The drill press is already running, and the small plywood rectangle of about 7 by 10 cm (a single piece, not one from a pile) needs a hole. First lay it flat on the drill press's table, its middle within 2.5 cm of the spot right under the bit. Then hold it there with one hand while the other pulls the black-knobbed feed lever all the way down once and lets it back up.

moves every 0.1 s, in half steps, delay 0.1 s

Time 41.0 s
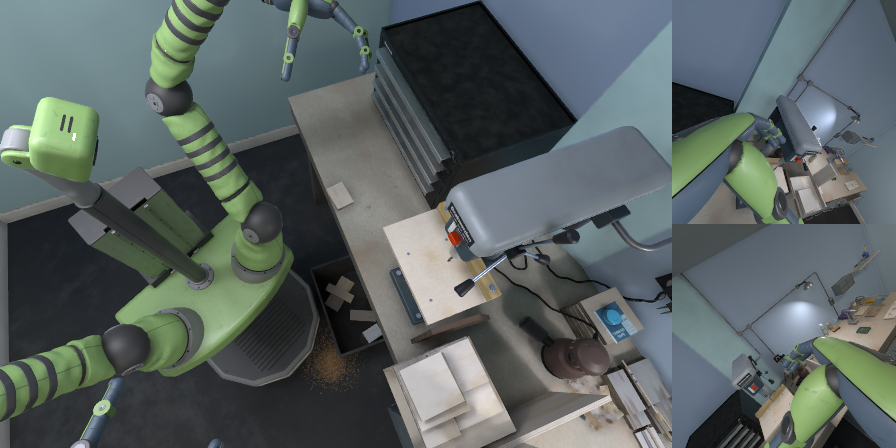C566 R449615242544540580587501452118t515472641i523610644m506610644e330652233 L495615373519545413404491474118t515527641i523390644m506390644e401664407

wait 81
R500494500e500494500 L500494500e500494500
R500484500e500484500 L500484500e500484500
R500476500e500476500 L502476500e500476500
R502478500e500478500 L502478500e500478500
hold
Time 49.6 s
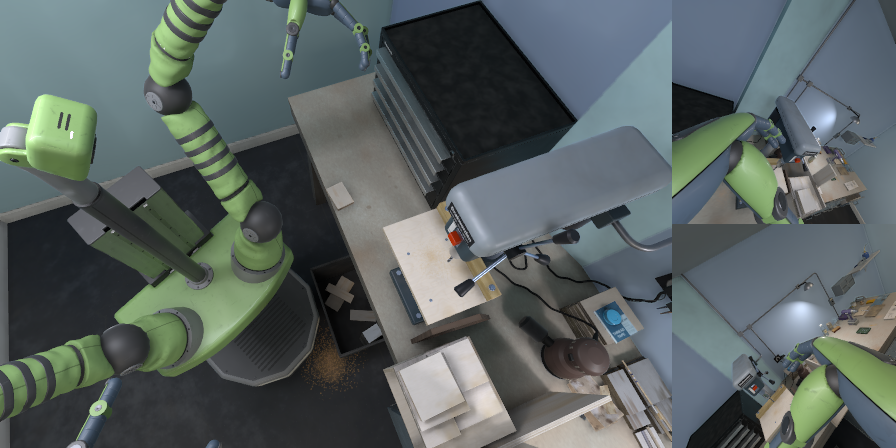C566 R449612242544539580587501452118t515472641i523610644m506610644e330650233 L495613373519545413404491475118t515527641i523390644m506390644e401662407

hold
hold
L500500498
hold
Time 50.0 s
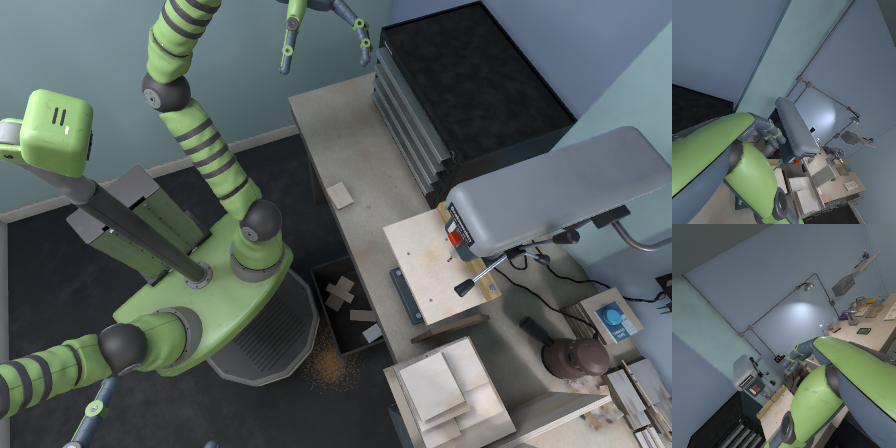C566 R449612242544540580587501452118t515472641i523610644m506610644e330649233 L495612373519545413404491474118t515527641i523390644m506390644e401661407

hold
hold
hold
hold
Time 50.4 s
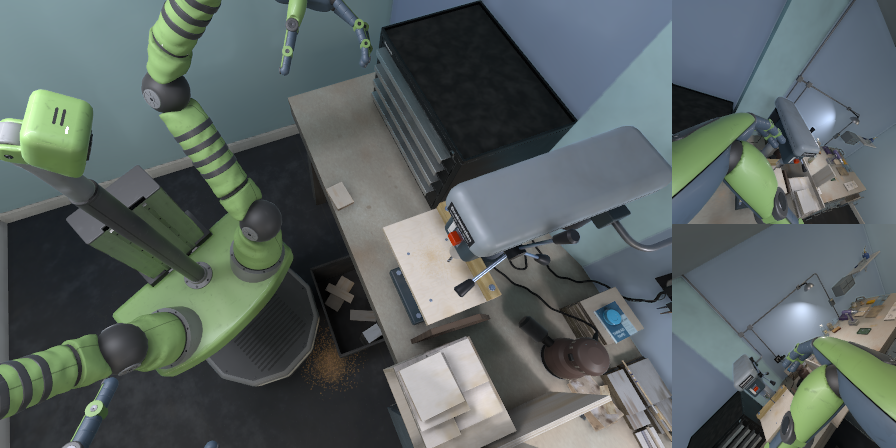C566 R449611242544539580587501452118t515472641i523610644m506610644e330649233 L495612373519545413404491475118t515527641i523390644m506390644e401661407

hold
hold
R514504504496500498500 L501518506502500500500t500499500i500501500m500501500
R527508509493500495500 L500540514504498500500t500494502i500507500m500507500
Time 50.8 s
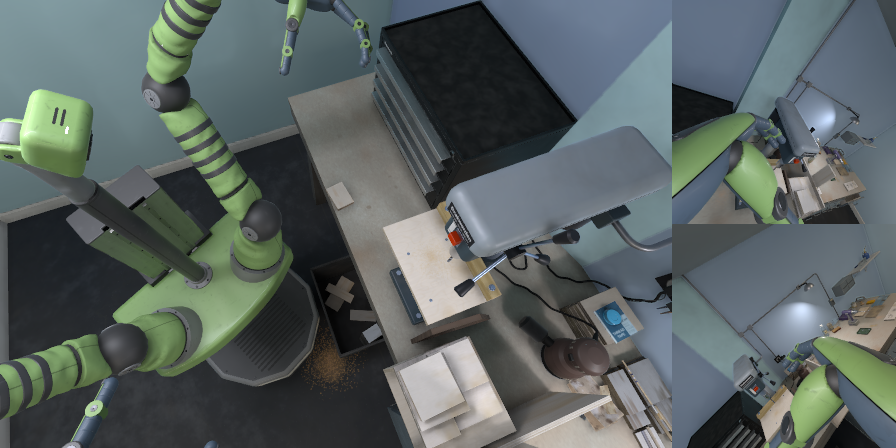C566 R450611242544540580587501451118t515472641i523610644m506610644e330649233 L495612373519545413404491475118t515527641i523390644m506390644e401661407

R548514518489500491500 L501574526506496501500t500491502i500512500m500512500
R563518526485500488500 L500598536506496501500t500492501i500505500m500505500
R579522529482498484500 L499618542508496501500t500495500i500505500m500505500
R591526535478498481500 L501628544508496501500t500497501i500502500m500501500
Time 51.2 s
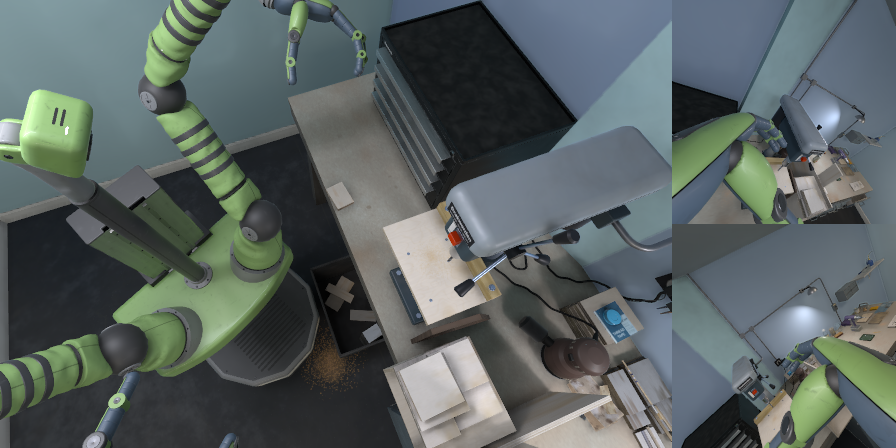C566 R457614245546542578587493452118t515472641i523610644m506610644e334647235 L495624377520548414404492473103t515517643i523399644m506399644e394668409

R598528536476498479500 L501634544510494501500t500499500m500502500
R600528538476500479500 L501636544510494501500t500497500i500501500
R600528536476500479500 L499636546512494501500t500493501i500504500m500502500e450566514
R600528538476500479500 L499634546512494501500t500501500i500501500m500501500e454566515
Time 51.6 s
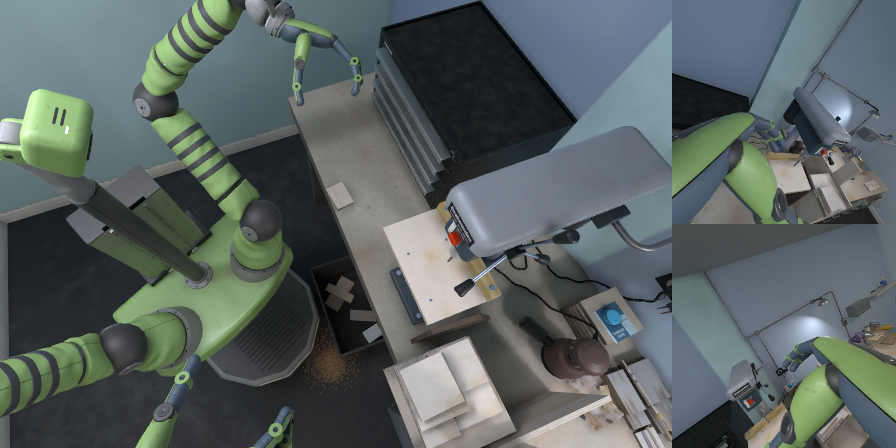C566 R473619250550547573586477455118t515472641i523610644m506610644e341643239 L495646385522552417405493470097t516514643i523402644m506401644e385679412

R600530538476500479500 L499634546512494501500i500499500
R600530538476500479500 L501634544510494501500
R600530536476500479500 L501634544510494501500
R600528536476500479500 L499634544510494503500
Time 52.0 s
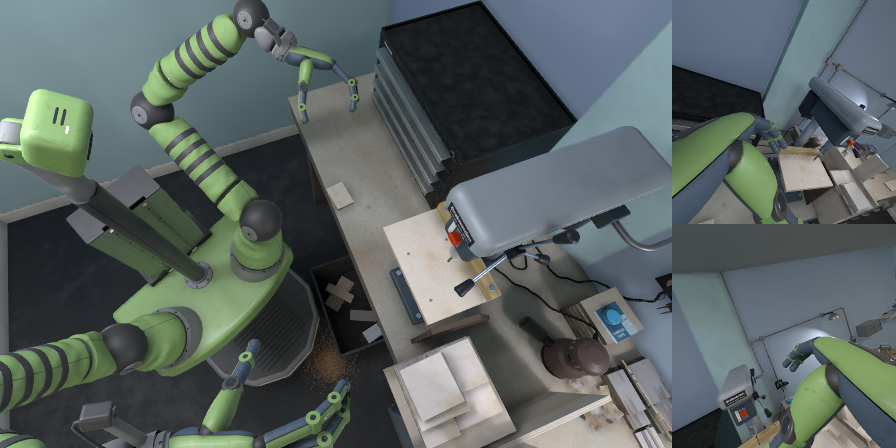C566 R489623256555550566583462460118t515472641i523610644m506610644e351640245 L495668393525556421406494466099t515516643i523402644m506402644e378689414

R600530536476500479500 L499636546512494503500
R600530536474500479500 L499636544512494501500e467546490
R598530538474500479500 L499636544512496501500e465520470
R598530536476500479500 L499634544512496501500e468490450
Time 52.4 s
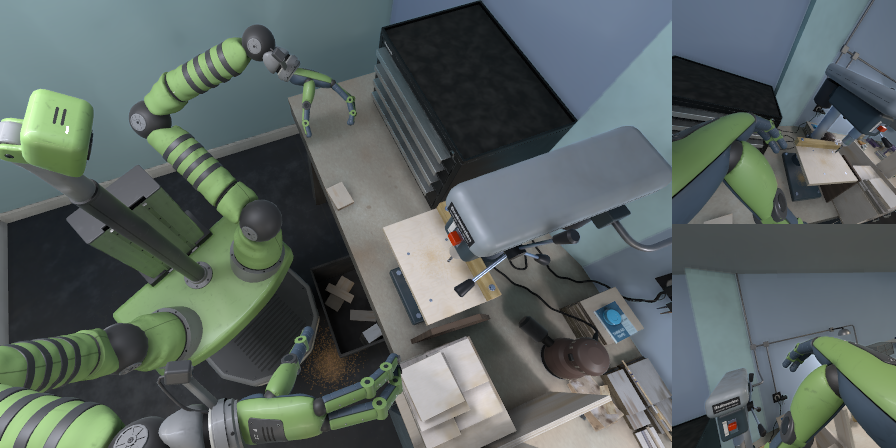C566 R506628262561553559578447467118t515472641i523610644m506610644e363637251 L495690400527561425407495463099t515516643i523402644m506402644e372697413

R598530536476500479500e581498532 L499634544510494501500e475466437
R601532534476500479500 L499634544510494501500e485452438
R600532536476500479500 L499634544510494501500e493458453
R600530536476500479500 L499634546512494501500e504460468
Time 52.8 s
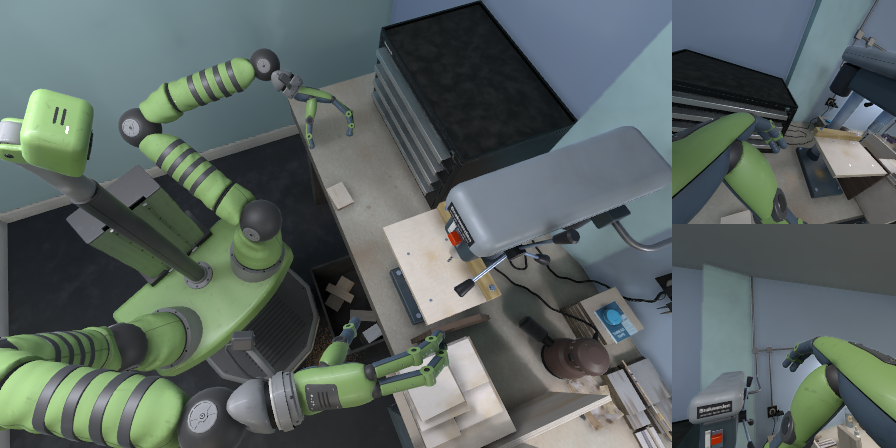C566 R522633268567553552572435475118t515472641i523610644m506610644e377637256 L495712408528565429408497461099t515516643i523402644m506402644e369692403

R598530538476498479500 L497634544512494501500
R598530540476498479500 L497634544512494503500
R598530540476498479500 L497636542510494503500
R598526542476500479500 L500636538510494503500e508518531
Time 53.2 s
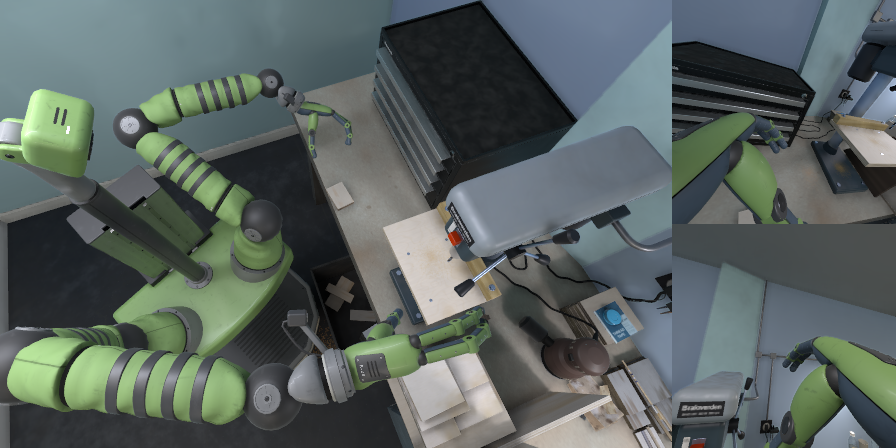C566 R539638274572552546564424485118t515472641i523610644m506610644e391640259 L495735416530569434409498458099t515516643i523402644m506402644e369691404

R596526543476500479500 L500638532508494501500e514514532
R595524547476500479500 L499638526508496501500
R593524549476500479500 L500640520
R592520553478500479500 L501642512
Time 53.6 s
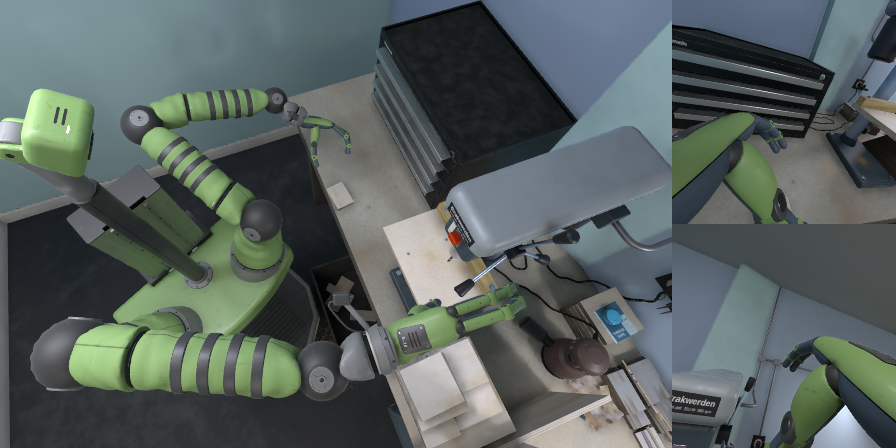C566 R555643281577549539555417496118t515472641i523610644m506610644e406645264 L495757421531571437411499455099t515516643i523402644m506402644e371695410

R590518557478498479500 L502642504500498502500
R590516557480498482500 L503640494498498502500
R582516552482498484500 L504630484e522550551
R573514547484500486500 L507616479e523546547
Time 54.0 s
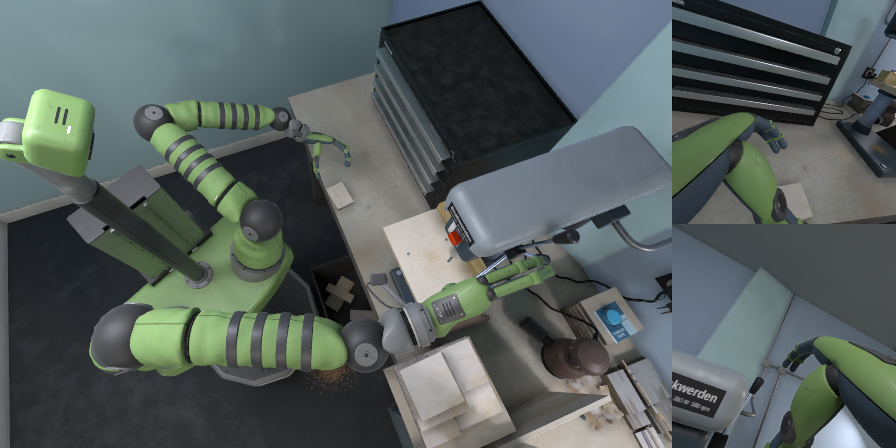C566 R570645290582546534546412507118t515472641i523610644m506610644e421654270 L496781422531571437411498454099t515516643i523402644m506402644e374706419

R554510537487500488500 L507592475500500500500e522534539
R539506527491500491500 L507566477e519528530
R523504513 L504538482e510516517
R509502505498500496500 L501518490
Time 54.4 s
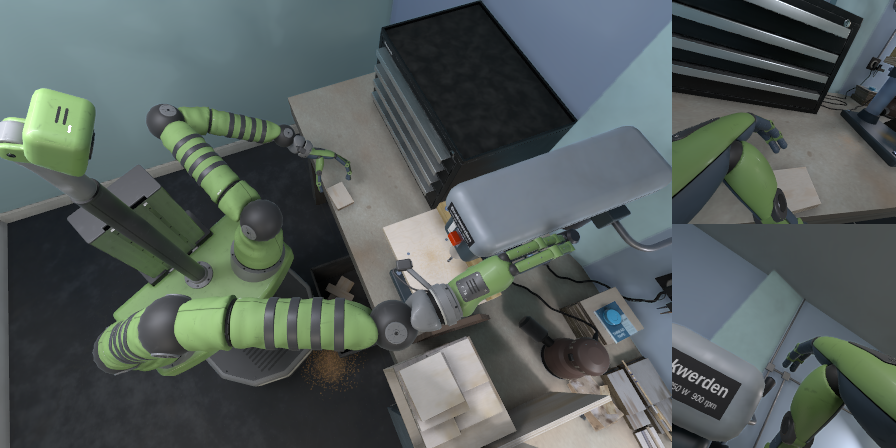C566 R579647297585543531541410514118t515472641i523610644m506610644e430660274 L497796419531570436411498454099t515516643i523402644m506402644e376711425

hold
hold
hold
R498498498
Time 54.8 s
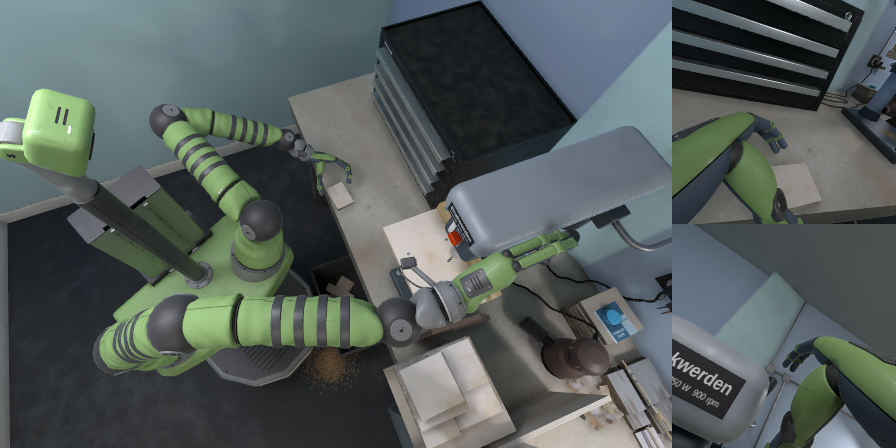C566 R580647297585542531540409514118t515472641i523610644m506610644e430661274 L498797418531571437411498454099t515516643i523402644m506402644e377711425

hold
hold
L498496496
hold
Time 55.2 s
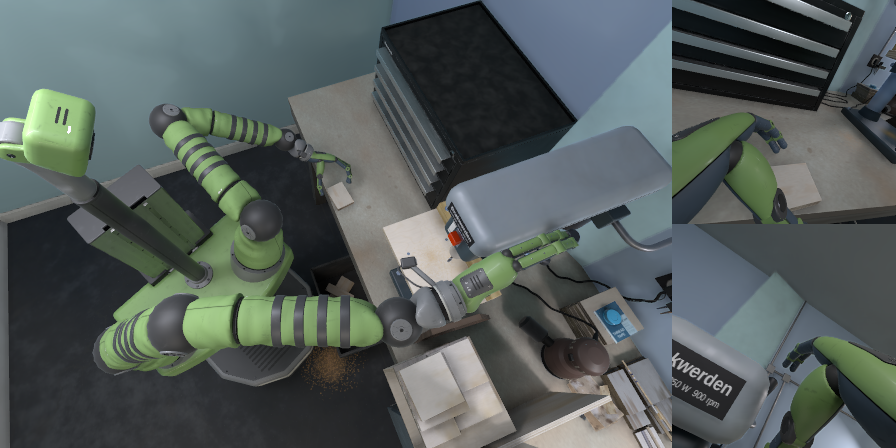C566 R580647297585542531540409514118t515472641i523610644m506610644e430661274 L498797418531571437411498454099t515516643i523402644m506402644e377711425

hold
hold
hold
hold
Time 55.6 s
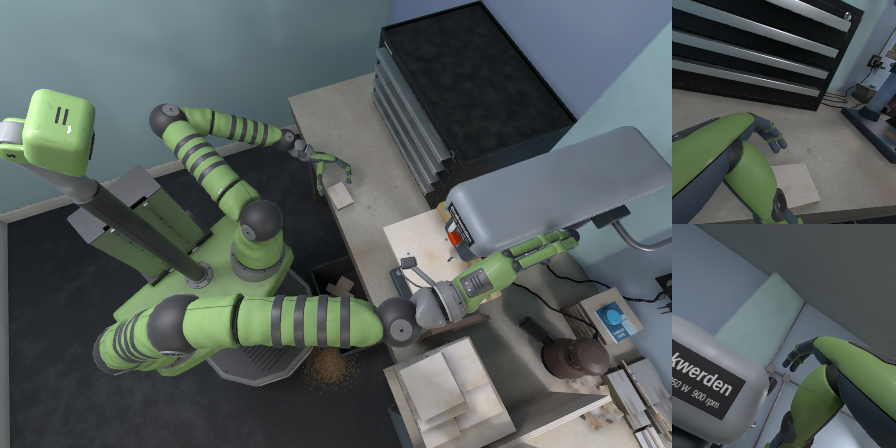C566 R580647297585542531540409514118t515472641i523610644m506610644e430661274 L498797418531571437411498454099t515516643i523402644m506402644e377711425

hold
hold
hold
hold
